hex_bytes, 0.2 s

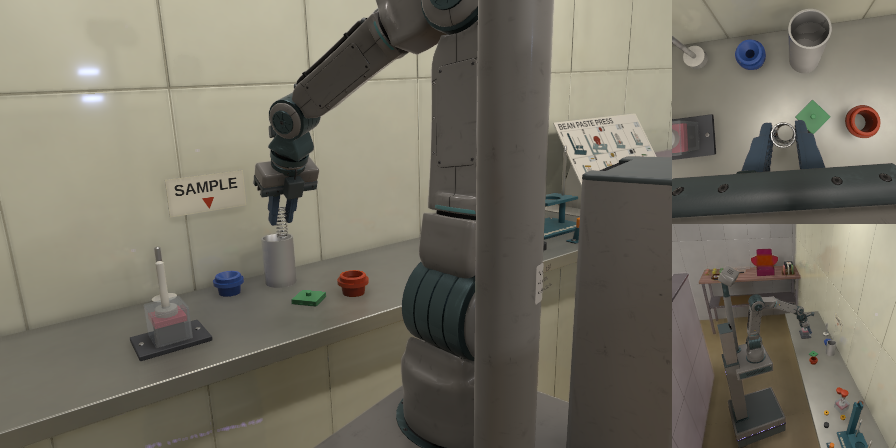R -122 221 981, -22 88 41, 88 0 48, 23. Base. Camera 423, -1 24 97, 100 6 0

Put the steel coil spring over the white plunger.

8335D97B58338007A1D18800800800
